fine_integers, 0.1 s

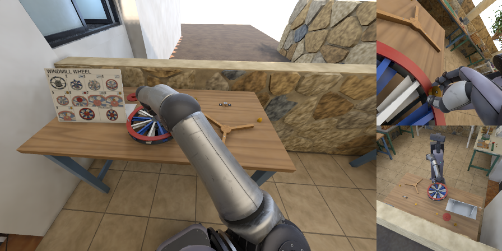R 523 -135 87, 0 0 -100, -82 -57 0, 17, tips 13 24 104, 20 52 105, 5 54 104, -9 35 47. Base. Head -26 46. Camera 125 -37 538, 63 -30 -72, -43 -90 0
52309,-13468,8723,-27778,14614,19,1668,1314,2378,10374,2009,5222,10519,456,5390,10447,-899,3539,4700,0,0,0,-4478,7980

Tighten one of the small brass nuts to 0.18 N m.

52280,-13398,8726,-27582,14974,40,196,1580,4748,9473,1753,3867,10005,458,4222,9940,-902,3542,4692,-7,-1,4,-4467,7981
